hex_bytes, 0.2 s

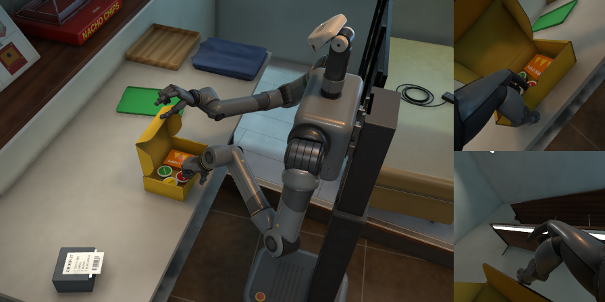R -209 1009 1235, -80 22 -56, -18 -98 -13, 40, tips 16 6 122, 27 82 125, 6 44 75, -13 40 67. L -89 1270 1146, -2 100 0, 83 2 -56, 24, tips 17 -18 124, 26 -74 125, 6 -43 74, -13 -41 67. Base. Camera 2205, 2 70 71, 100 -2 0

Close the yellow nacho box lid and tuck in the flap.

85276D7E08008008009A07FE8167FD800800800800800800800800800800800800800800800BFF800800800800800800800800800800800800800800800
